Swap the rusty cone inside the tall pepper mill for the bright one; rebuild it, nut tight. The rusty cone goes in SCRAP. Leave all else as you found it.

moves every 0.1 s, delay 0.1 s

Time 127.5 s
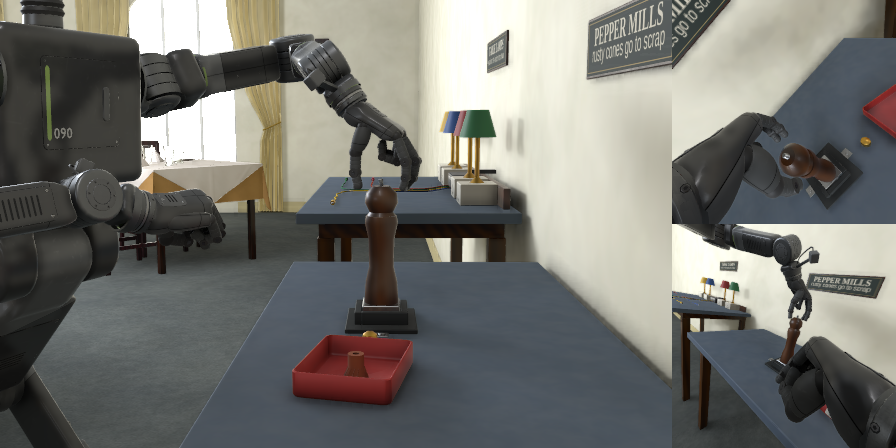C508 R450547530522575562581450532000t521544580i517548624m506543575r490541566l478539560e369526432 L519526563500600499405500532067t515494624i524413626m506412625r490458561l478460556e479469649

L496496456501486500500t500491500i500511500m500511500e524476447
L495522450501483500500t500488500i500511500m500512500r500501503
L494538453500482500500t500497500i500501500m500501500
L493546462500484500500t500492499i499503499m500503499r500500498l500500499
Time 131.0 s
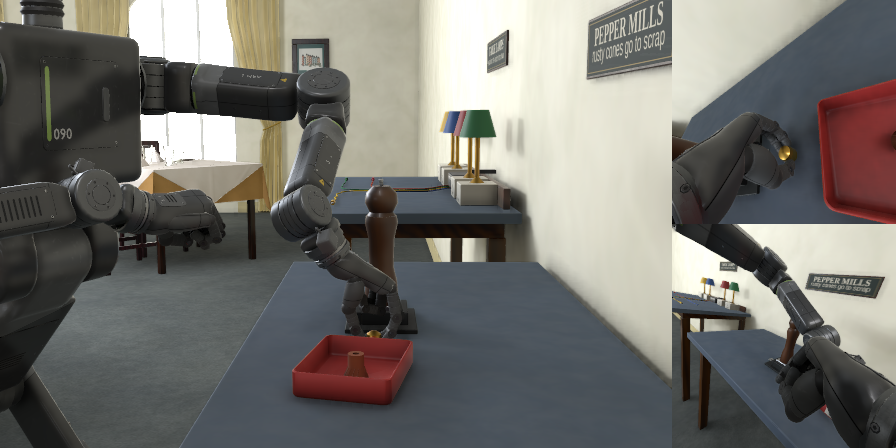C508 R450547530522575562581450532000t521544580i517548624m506543575r490541566l478539560e369527432 L513584530500600501402500479019t516467622i523433625m506434623r490460562l479461556e495493590

L499493500t501491498i499508498m500505499r500500497l500500498
L499487500l500500498
L500484501t501490497i500509498r500499497l500500498
L500486501t500494499i500506499m500502500l500499498
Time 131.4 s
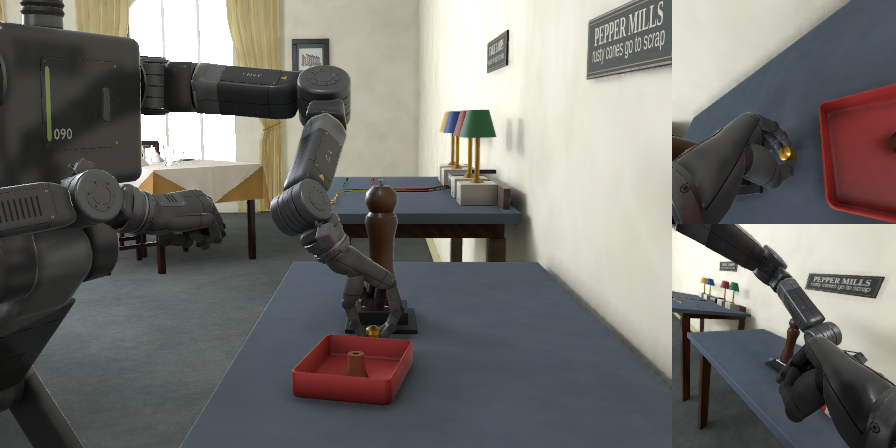C508 R450547530522575562581450532000t521544580i517548624m506543575r490541566l478539560e369527432 L513582530500600501402500479018t516468623i523434625m506436624r490460559l479460553e495492591

L500490501t501492498m500503500
Lt501490497i499507498m500504499r499499499l500499499
Lt501488496l500499499
L499499500r500499499
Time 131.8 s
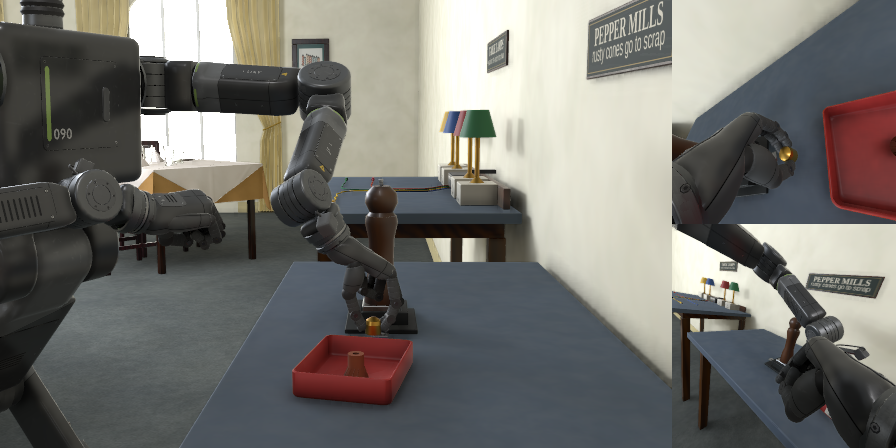C508 R450547530522575562581450532000t521544580i517548624m506543575r490541566l478539560e369527432 L513579530500600501402500479018t515468623i524435625m506436624r490459557l478459551e495490592

Lt502487496i499509498m499506498r500498499
hold
hold
L499499500
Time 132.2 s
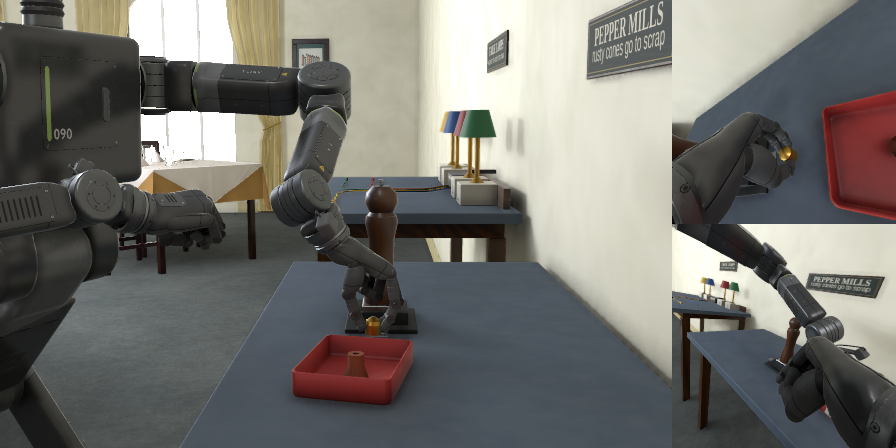C508 R450547530522575562581450532000t521544580i517548624m506543575r490541566l478539560e369527432 L513579530500600501402500479017t516468623i524435625m506436624r490457556l478458551e495490592

hold
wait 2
L499486501499499500500
L499472502499497500500e501483505
L501458504500491500500e501475506
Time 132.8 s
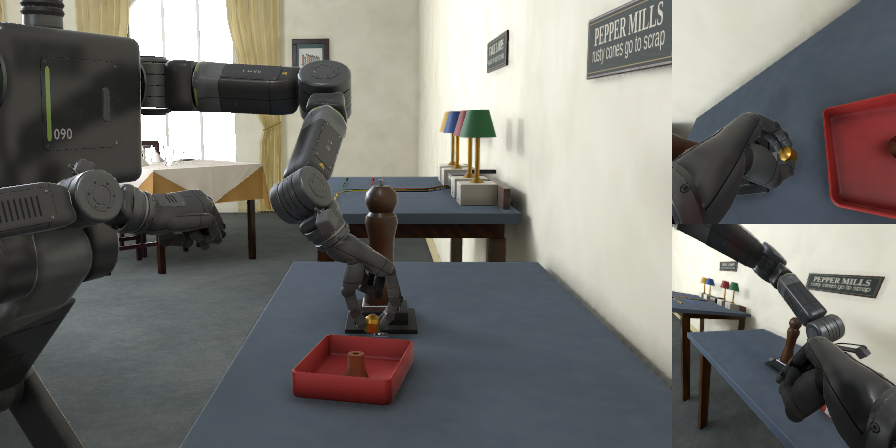C508 R450547530522575562581450532000t521544580i517548624m506543575r490541566l478539560e369527432 L513576530500600500402500478017t516468623i524435625m506437624r490457556l478458551e495489592

L501451507500485500500e500474504
L502448508500481500500e499474503
L502448509500480500500
L502449509500480500500
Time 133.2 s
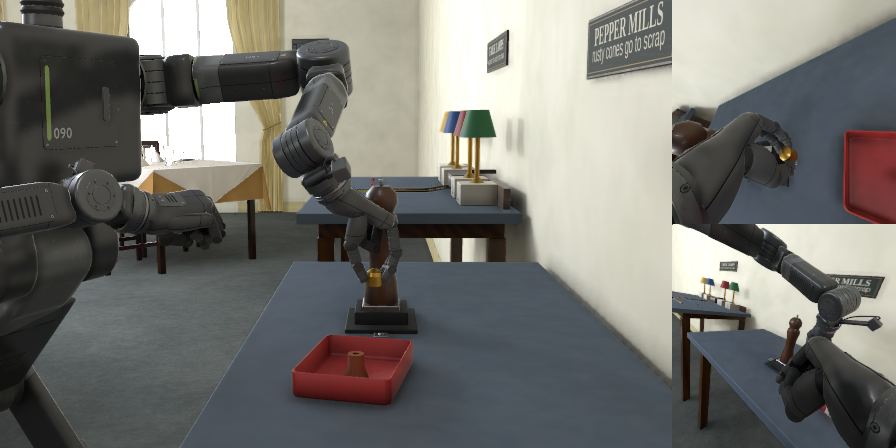C508 R450547530522575562581450532000t521544580i517548624m506543575r490541566l478539560e369526432 L514558532500600500409500459017t516468623i524435625m506437624r490457556l478458551e495479594

L502449510500480500500
Re500501500 L502449513501480500500e497476504
L503450518501480500500e494468505
L504451525500480500500e490457510
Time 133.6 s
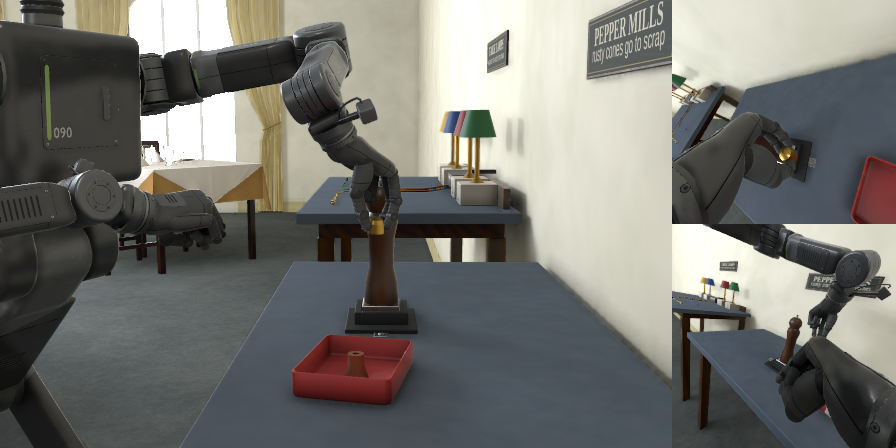C508 R450548530522575562581450532000t521544580i517548624m506543575r490541566l478539560e369526432 L515538537500600500423500436017t516468623i524435625m506437624r490457556l478458551e495471596

L504453532500481500500e488457517
L504457540500482500500e486459524
L504463545500484500500e488471530
L505473546500486500500e490482533
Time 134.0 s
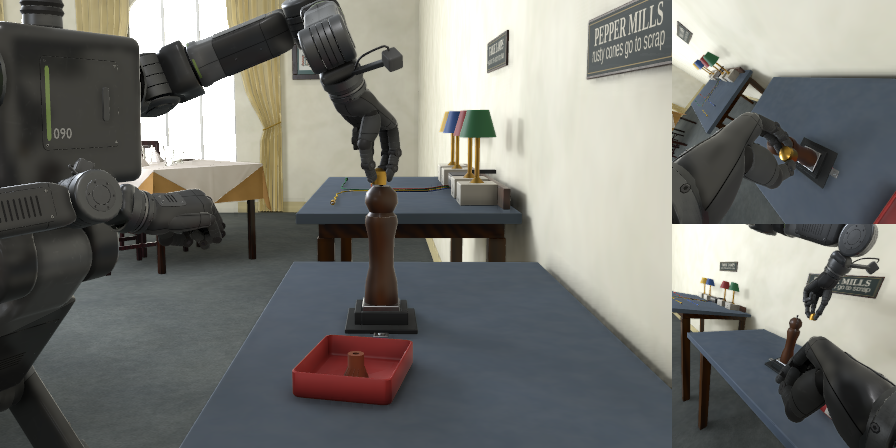C508 R450547530522575562581450532000t521544580i517548624m506543575r490541566l478539560e369526432 L517521549501600500442500419017t516468623i524435625m506437624r490457556l478458551e490455602

L504486542501489501500e494495532
L502503528501494501500i498509497
L501513513501497500500
L500513503
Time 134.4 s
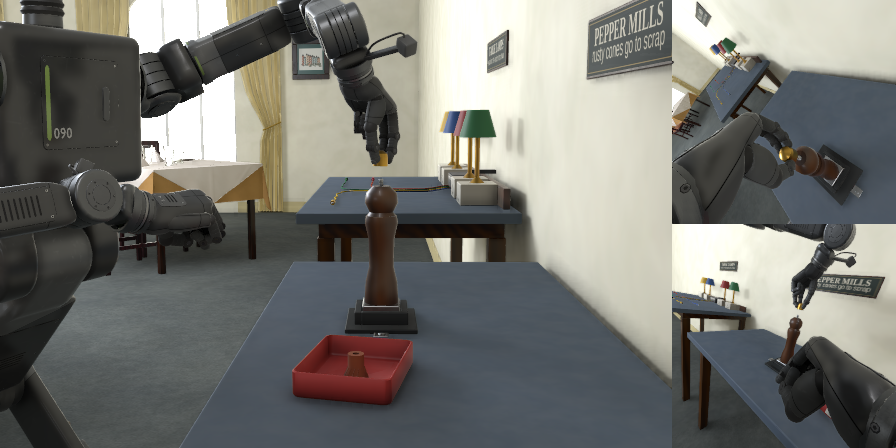C508 R450547530522575562581450532000t521544580i517548624m506543575r490541566l478539560e369526432 L518517564500600500453500412017t516468623i524435625m506437624r490457556l478458551e488451614

hold
hold
hold
hold
L499501500
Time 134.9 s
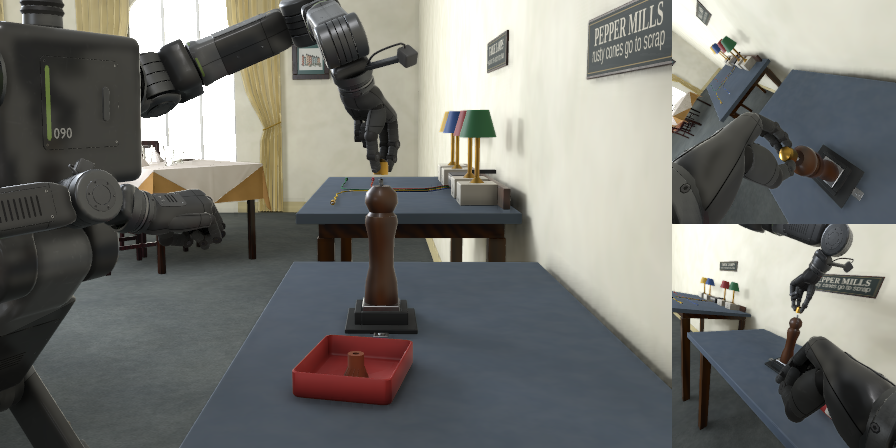C508 R450547530522575562581450532000t521544580i517548624m506543575r490541566l478539560e369526432 L519520564500600500453500412017t516468623i524435625m506437624r490457556l478458551e488453614

L500503500
L500505500
L500505500m501504499
L499505500
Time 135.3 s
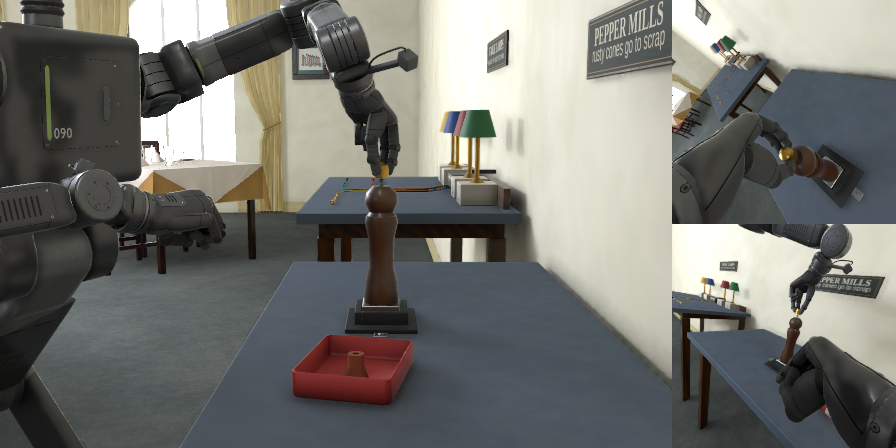C508 R450547530522575562581450532000t521544580i517548624m506543575r490541566l478539560e369526432 L519522564500600500453500412017t516468623i524435625m506437624r490457556l478458551e489453614

L499504500
L499504500
hold
hold
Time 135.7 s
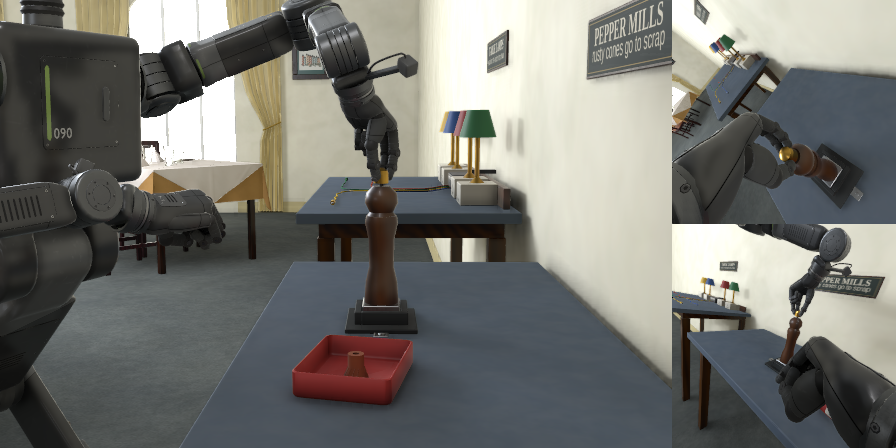C508 R450547530522575562581450532000t521544580i517548624m506543575r490541566l478539560e369526432 L519524564500600500453500412017t515468623i524435625m507436624r490457556l478458551e489454614

L499499501499521500500
L500500501499543500500e492499532
L499500502500556500500
L499499502500557500500e485506550
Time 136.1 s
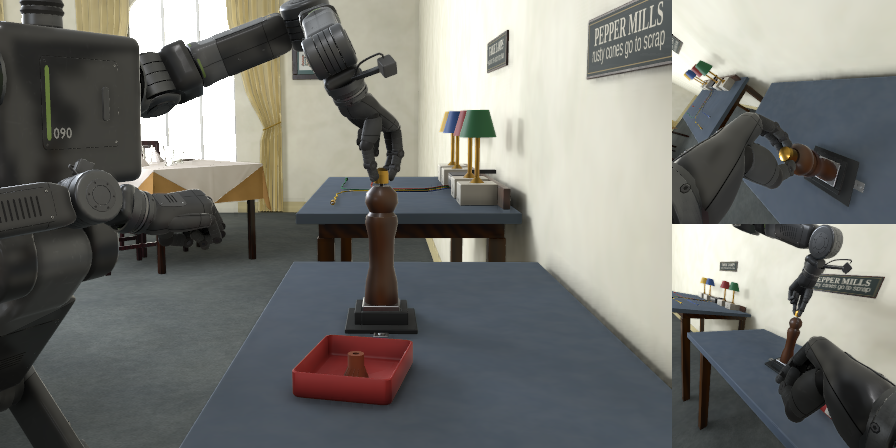C508 R450547530522575562581450532000t521544580i517548624m506543575r490541566l478539560e369526432 L519524564500600500425500434017t516468623i524435625m507436624r490457556l478458551e488454620

L499500501500557500500
L500500501500557500500
L500500501500557500500
L500500501500556500500
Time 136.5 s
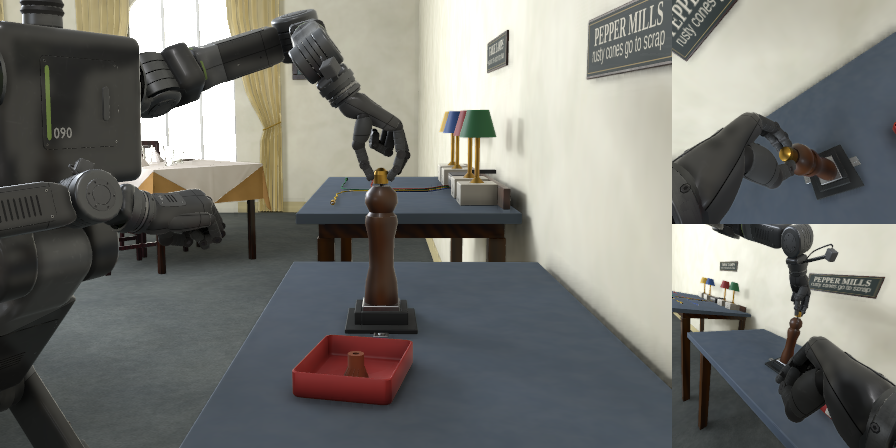C508 R450547530522575562581450532000t521544580i517548624m506543575r490541566l478539560e369526432 L519524565500600500400500505017t516468623i524435625m507437624r490457556l478458551e482459640

L500500501500552500500
L500500500499549500500
L500500500499546500500
L500500500500543500500
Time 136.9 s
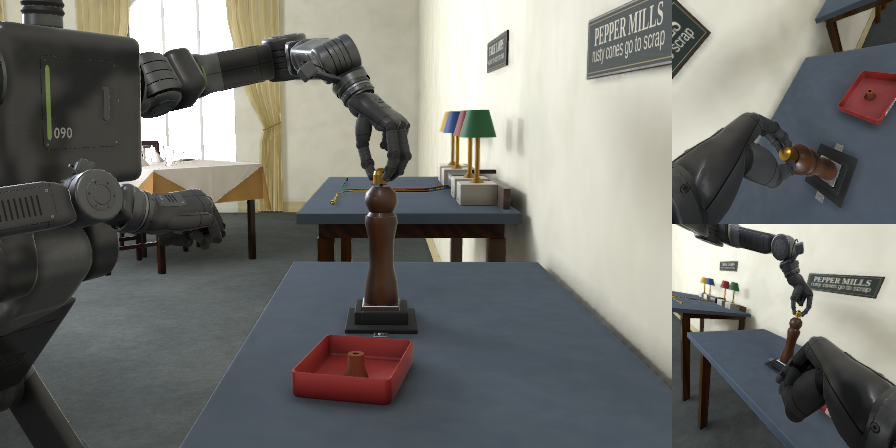C508 R450547530522575562581450532000t521544580i517548624m506543575r490541566l478539560e369526432 L519524565500600500427500568017t516468623i524435625m507437624r490457556l478458551e474468654

L501500500500543500500
L501500500500544500500e509517494
L500500500500546500500e515520487
L500500500500549500500
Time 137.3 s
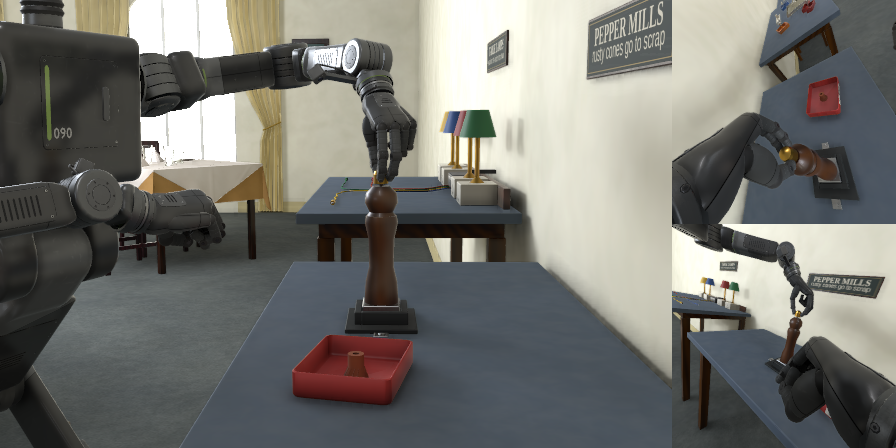C508 R449547530522575562581450532000t521544580i517548624m506543575r490541566l478539560e369526432 L519524565500600500476500597017t516468623i524435625m507437624r490457556l478458551e475473655

L500500499501553500500
L499500498500546500500t500493498i499505499m500503499
L499500498500527501500t500499500i500501500m500501500
L499500500500499500500t500501500i500499500m500499500
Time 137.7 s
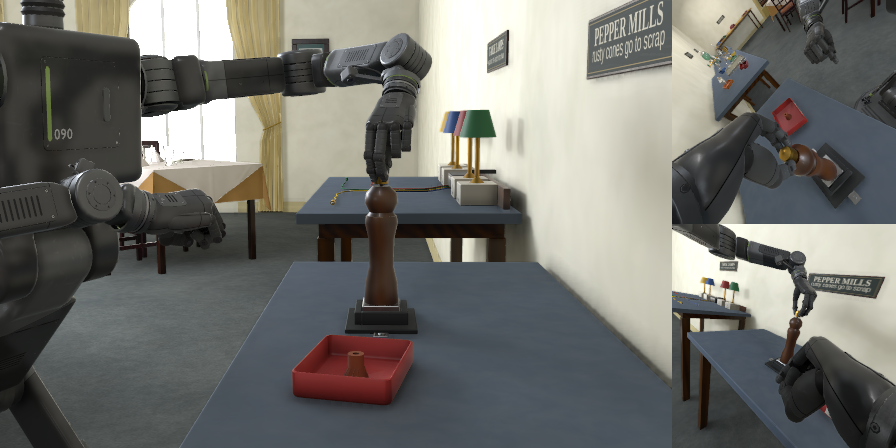C508 R450547530522575562581450532000t521544580i517548624m506543575r490541566l478539560e369527432 L520524564500600499538501593018t516468623i524435625m507436624r490457556l478458551e483477646

L499500501501470500500t500501500i500498500m500498500
L498499501501453500500t500501500i500498500m500497500e479496528
L498499499500450500500t500502500i500498500
L499499498499452499500m500499500
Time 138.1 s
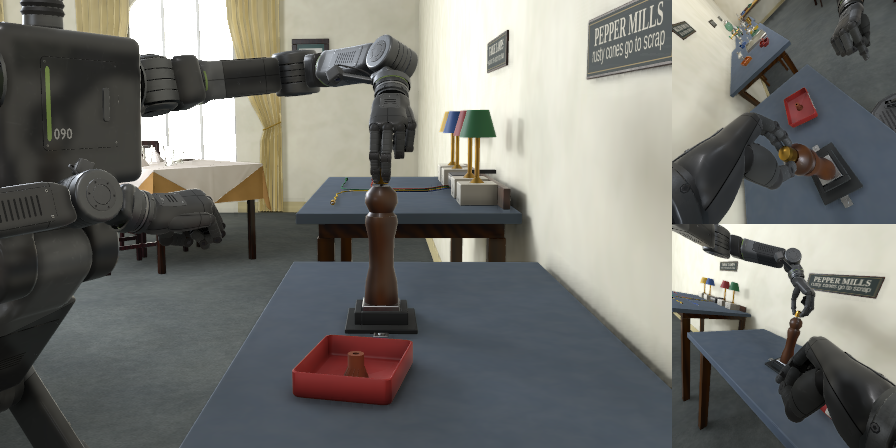C508 R450547530522575562581450532000t521544580i517548624m506543575r490541566l478539560e369527432 L519524565499600501499499600023t516470624i524432625m507433625r490457556l478458551e479477650

L499499498499454499500
L499498498500454500500t500502500m500499500r500501502l500501501
L499498498500454500500t499503500r500502506l501502505
L499499498500453500500t499503501m500499501r500501505l500501504
